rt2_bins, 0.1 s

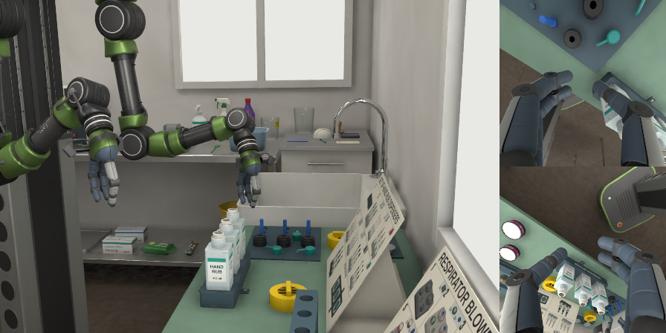R 391 -195 283, 0 0 -100, -91 42 0, 41, tips 0 -30 145, 12 29 147, -12 28 146. L 484 289 166, -4 2 -100, 80 -60 -5, 28, tips 0 23 146, 12 -22 147, -12 -22 147. Base. Camera 1266 -1051 592, -49 85 -20, 87 50 -2

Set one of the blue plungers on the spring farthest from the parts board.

0 128 128 128 128 128 128 171 128 128 128 128 128 128 128 128 128 126 144 119 128 128 126 199 128 128 128 128 128 128 128 128 128 128 128 128
